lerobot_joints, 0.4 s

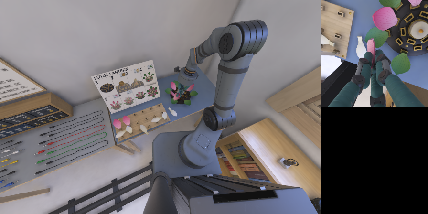R joints 41 -53 18 124 3 48 89, 441 2 131, -8 16 -98, 97 -20 -11, 8. Torso joints 691. Base. Head -4 61. Camera 5 164 759, 48 -3 -87, -7 -100 0
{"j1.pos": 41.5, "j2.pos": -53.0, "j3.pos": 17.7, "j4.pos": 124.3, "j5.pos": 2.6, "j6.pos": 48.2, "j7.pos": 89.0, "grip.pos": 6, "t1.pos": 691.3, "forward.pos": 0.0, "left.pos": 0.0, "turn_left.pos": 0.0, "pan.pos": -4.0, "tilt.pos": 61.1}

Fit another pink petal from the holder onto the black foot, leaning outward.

{"j1.pos": 53.5, "j2.pos": -44.0, "j3.pos": 22.4, "j4.pos": 123.2, "j5.pos": 19.4, "j6.pos": 46.4, "j7.pos": 92.2, "grip.pos": 0, "t1.pos": 691.0, "forward.pos": 0.0, "left.pos": 0.0, "turn_left.pos": 0.0, "pan.pos": -4.2, "tilt.pos": 61.0}
